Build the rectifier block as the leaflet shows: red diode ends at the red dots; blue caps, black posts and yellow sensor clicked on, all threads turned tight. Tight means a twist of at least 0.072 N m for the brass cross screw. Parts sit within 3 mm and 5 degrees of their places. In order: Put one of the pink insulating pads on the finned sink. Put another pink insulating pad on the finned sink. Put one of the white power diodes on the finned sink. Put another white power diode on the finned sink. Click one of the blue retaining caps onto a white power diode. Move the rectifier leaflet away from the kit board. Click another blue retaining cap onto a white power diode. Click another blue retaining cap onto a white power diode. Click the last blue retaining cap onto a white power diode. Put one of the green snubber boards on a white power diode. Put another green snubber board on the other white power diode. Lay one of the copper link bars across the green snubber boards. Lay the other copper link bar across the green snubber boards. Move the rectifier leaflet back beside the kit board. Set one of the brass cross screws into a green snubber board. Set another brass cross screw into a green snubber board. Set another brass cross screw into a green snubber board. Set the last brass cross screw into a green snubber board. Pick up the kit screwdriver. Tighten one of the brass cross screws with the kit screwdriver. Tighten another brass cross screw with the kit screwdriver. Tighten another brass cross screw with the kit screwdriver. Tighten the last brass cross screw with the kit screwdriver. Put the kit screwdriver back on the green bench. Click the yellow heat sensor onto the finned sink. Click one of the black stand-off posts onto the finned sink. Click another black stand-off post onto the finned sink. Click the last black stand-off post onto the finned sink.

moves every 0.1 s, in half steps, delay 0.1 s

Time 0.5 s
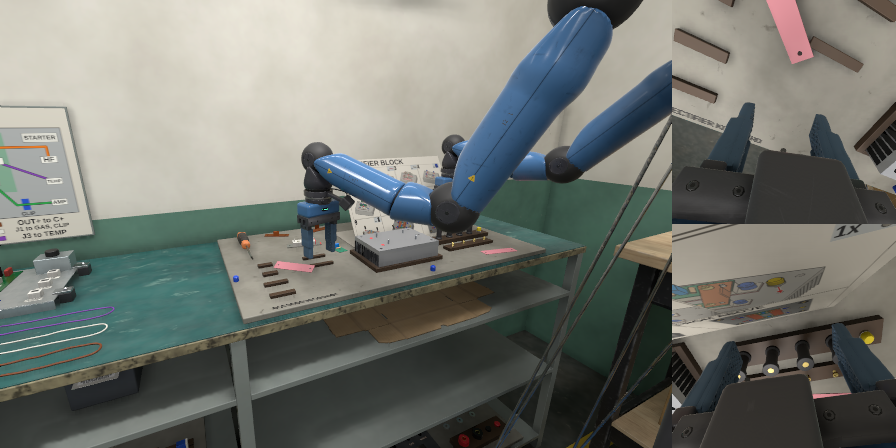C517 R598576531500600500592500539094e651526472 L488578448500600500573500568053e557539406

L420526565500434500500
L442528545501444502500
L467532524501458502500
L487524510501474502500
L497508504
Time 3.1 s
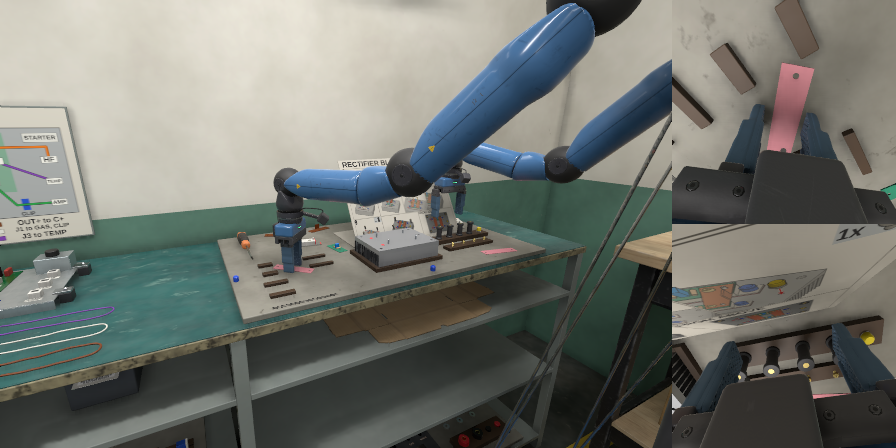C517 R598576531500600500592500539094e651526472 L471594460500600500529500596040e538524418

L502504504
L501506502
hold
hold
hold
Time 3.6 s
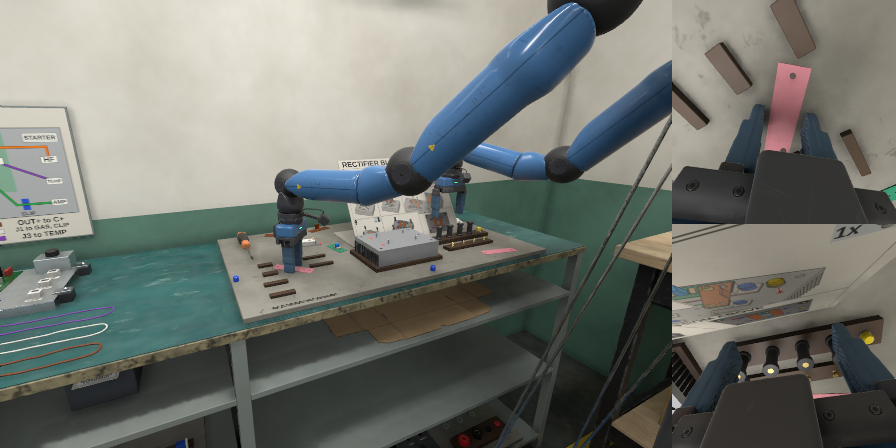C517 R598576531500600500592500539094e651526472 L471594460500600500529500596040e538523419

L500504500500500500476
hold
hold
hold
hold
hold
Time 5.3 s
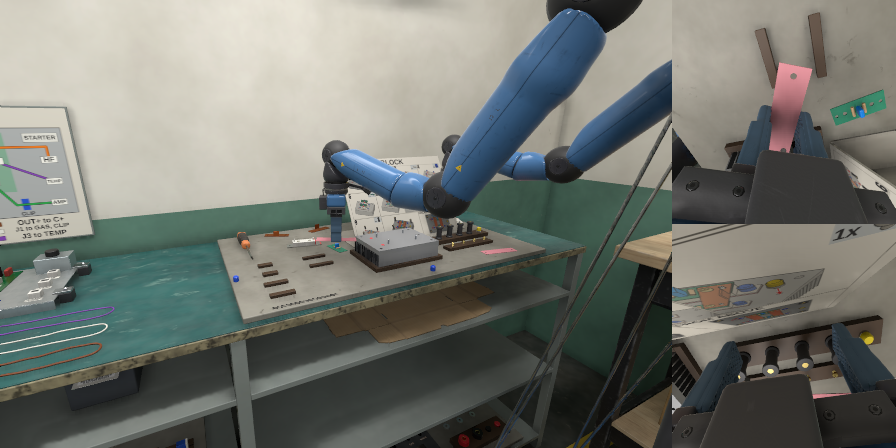C517 R598576531500600500592500539094e651526472 L504577474499600500497500600027e559536418

L614468550508470503500
L613474551512472506500
L603490544508472503500
L585508535500472496500
L551526520492478493500
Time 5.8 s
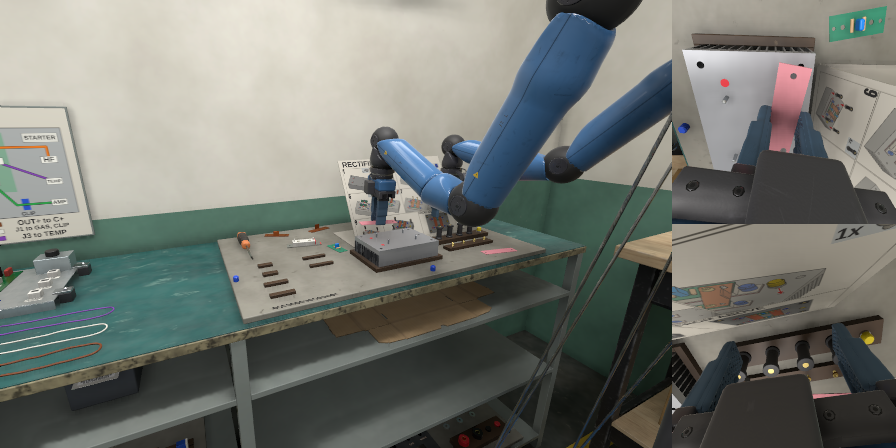C517 R598576531500600500592500539094e651526472 L534569487496600505470493595027e573540419

L521534508490486494500
L505524502
L502508499499498498500
hold
hold
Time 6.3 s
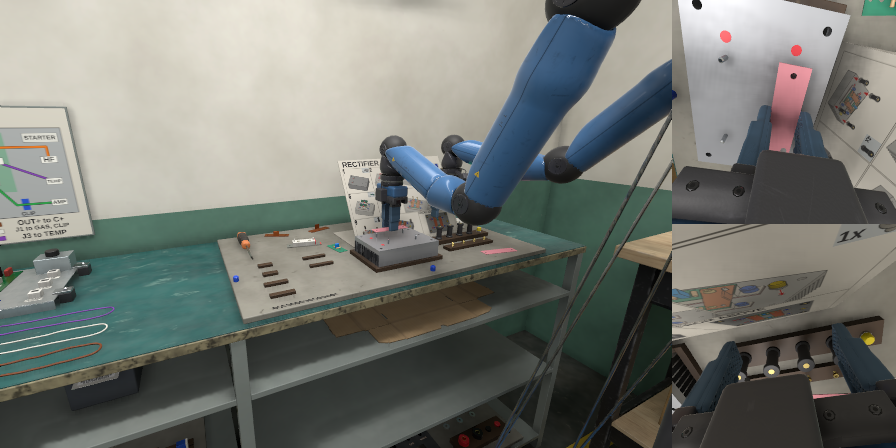C517 R598576531500600500592500539094e651526472 L541575490500600500459500591027e575539421

hold
hold
L498502501
L498506501
L498508501
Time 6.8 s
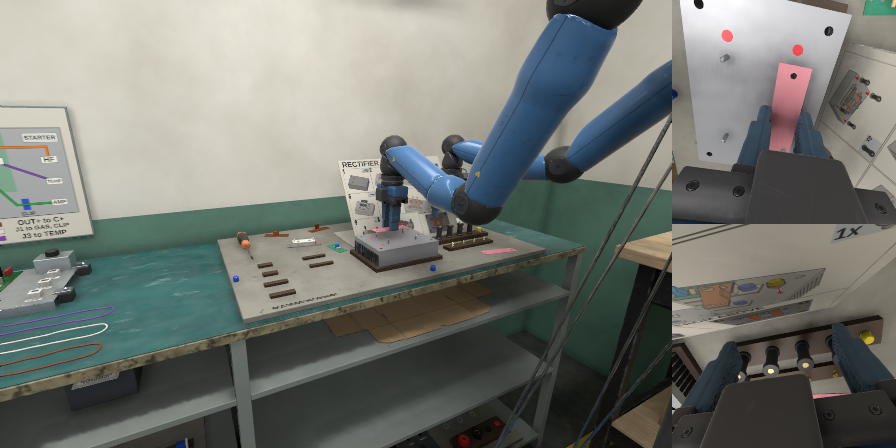C517 R598576531500600500592500539094e651526472 L542575490500600500459500591027e575539421

L500510500
L502512499
L502512499
L500518500
L500514500
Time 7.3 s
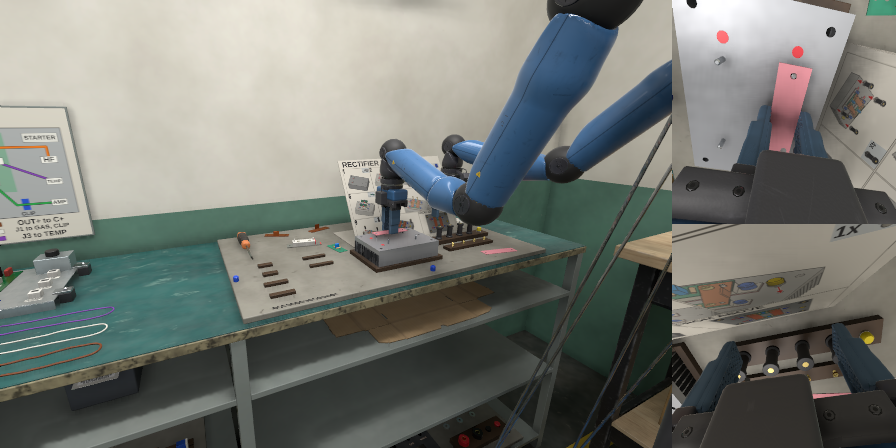C517 R598576531500600500592500539094e651526472 L542578490500600500459500591027e575540420

L499508498
hold
hold
L500500500498500501511
hold
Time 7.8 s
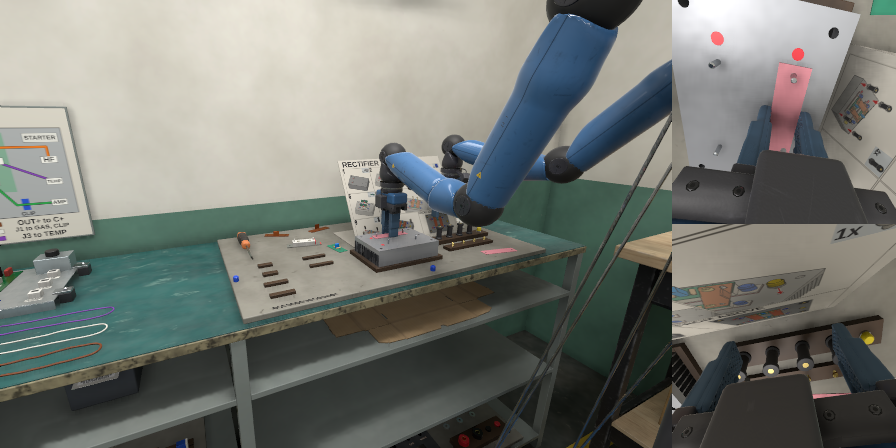C517 R598576531500600500592500539094e651526472 L541580490500600500459500591027e575540420

hold
hold
hold
L500500500
R509494500500482500466 L507486501503500501500
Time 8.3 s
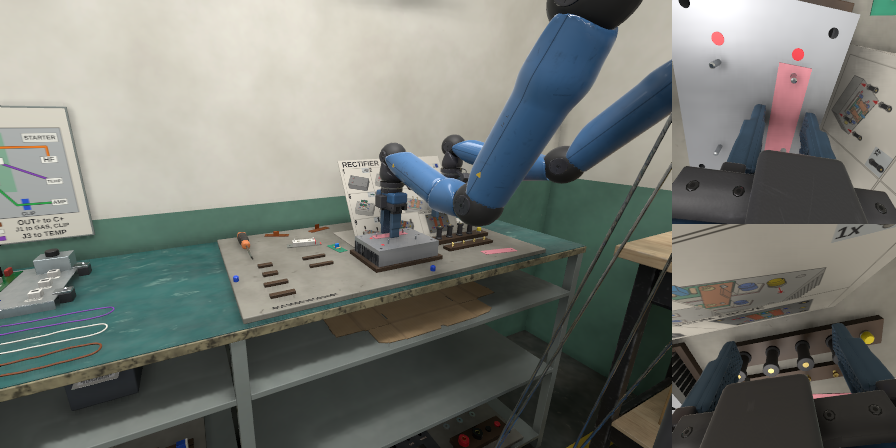C517 R598576531500600500592500539094e651526472 L541580490500600499459500591038e575540420

R523484502500450500500 L518462500505502502500
R542474509500430500500 L549456501505504502500
R557468522500422500500 L590470504505506502503
R565464538500422500500 L620492505505506502500
R567466552500422500500 L630506503502506499500
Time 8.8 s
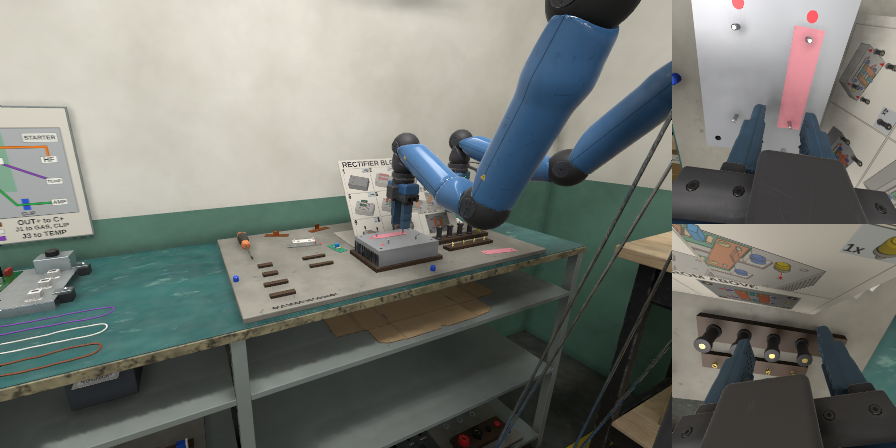C517 R606571533500600500564500577060e655528472 L552573490498600504462496592038e579541418

R561470564500422500500 L630516503499508498500
R556474571500422500500 L630520503496508497500
R550478574501422497500 L627520502494506496500
R545480572501422497500 L629520501492506497500
R540482565500422500500 L630520503495506498500
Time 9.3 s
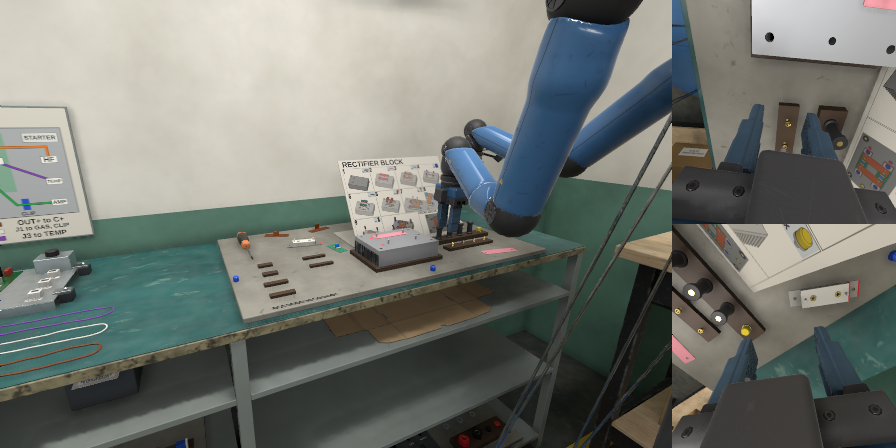C517 R623563551500600500495500600060e660523483 L588577491499600503468497595041e591544414

R535484554501422502500 L630522503497506499500
R527488543503422501500 L621524502499508498500
R519492531502422499500 L603526502499508498500
R511494519502438499500 L576528502501506497500
R503496507502470499500 L543532502
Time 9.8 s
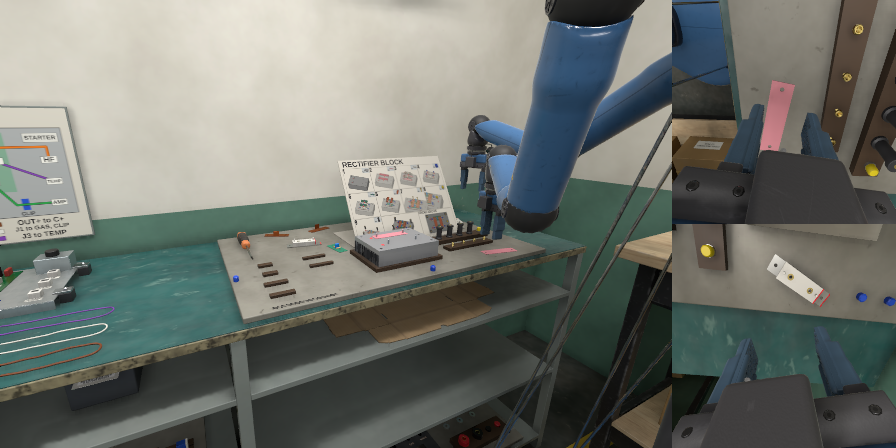C517 R632560564500600499429500570060e663514492 L621583491499600499474500597041e600542416

R498498501 L518526500
L504512500500502500500
L500502500
hold
hold
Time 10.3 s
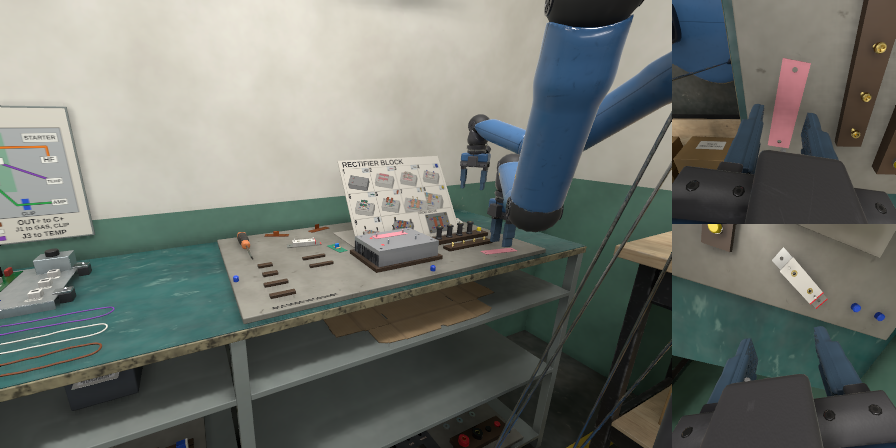C517 R632559566500600500420500560060e663514493 L627588491499600500476500597041e602542417

L499516503
L498532505
L500528504
L501516502
L500510500502500499500
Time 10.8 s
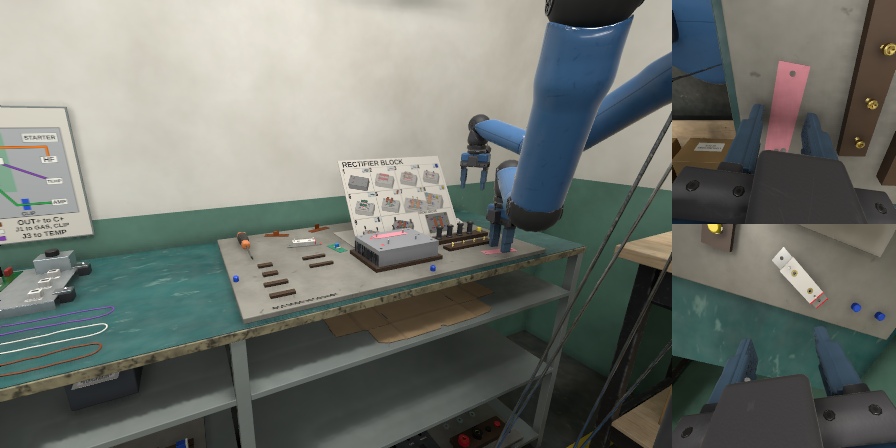C517 R632559566500600500420500560060e663514493 L627593492499600499476500597041e602542417

L499510498
hold
hold
hold
L499504498500500500475
R500500500
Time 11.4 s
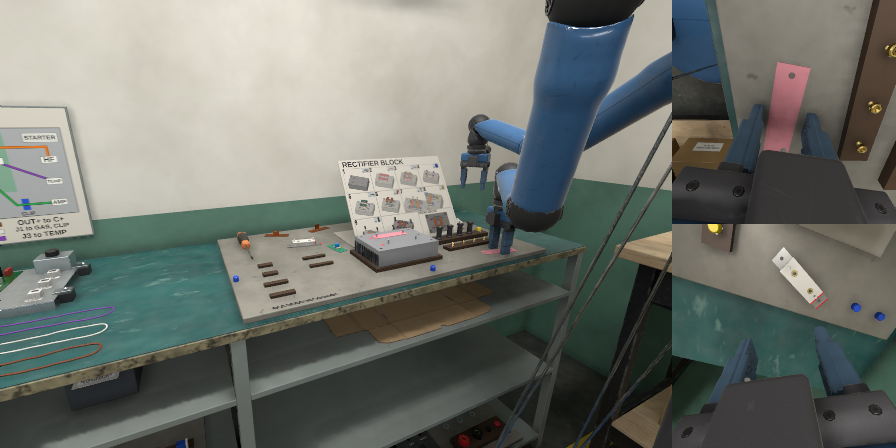C517 R632559565500600500420500560060e663514493 L627594492500600500476500597041e602542416

hold
hold
L500504500
hold
L500502500
L500494500
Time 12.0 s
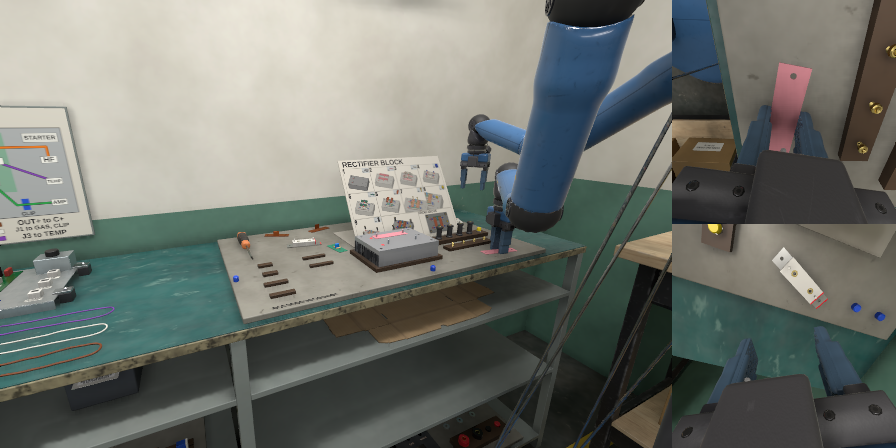C517 R632559565500600500420500560060e663514493 L627594492500600500476500597027e602542416

L496484500498498501500
L472474493498492501500
L445472486500488500500
L430480482500486500500
L430488482500484500500
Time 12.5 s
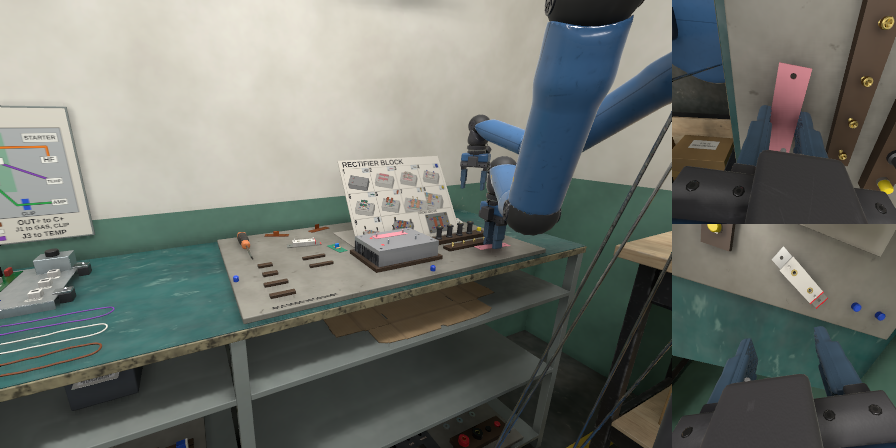C517 R632559566500600500420500560060e663514493 L619589490500600500470500595027e599543414

L443494487500484500500
L459498493499486503500
L480500496499492503500
hold
hold
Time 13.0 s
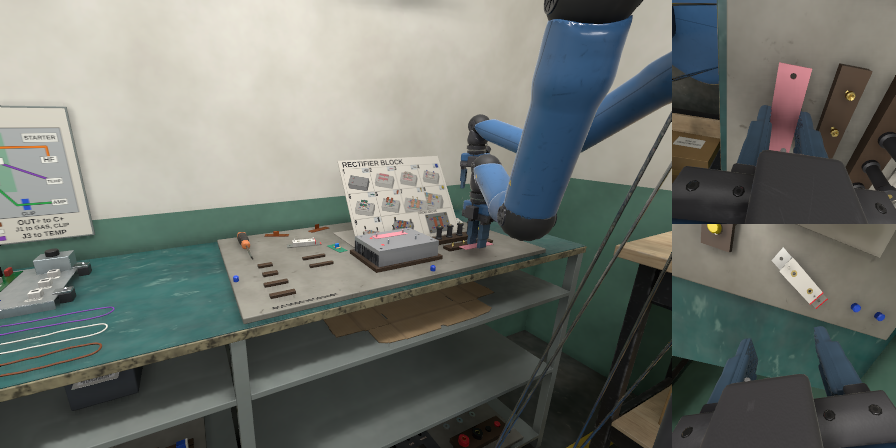C517 R632559566500600500420500560060e663514493 L607588488500600500459500591027e595545410

L500498500
hold
hold
R500494500 L500494500
R500482500e500482500 L502482499e500482500
